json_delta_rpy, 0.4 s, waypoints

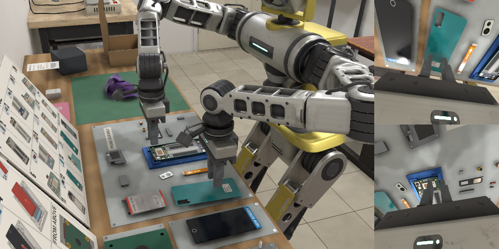R 434 5 46, 0 0 -100, -10 -100 0, 18. L 359 233 49, 0 0 -100, -9 -100 0, 23. Base. Camera 694 853 596, -34 -80 -50, -92 39 0

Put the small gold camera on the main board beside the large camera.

{"right": {"position": {"x": -8.6, "y": -112.7, "z": -3.8}, "rotation": {"roll": -0.1, "pitch": 0.2, "yaw": 0.0}}, "left": {"position": {"x": 0.0, "y": -0.1, "z": 0.3}, "rotation": {"roll": 0.0, "pitch": 0.0, "yaw": 0.1}}, "base": {"forward": 0.1, "left": -0.1, "turn_left": 0.0}}
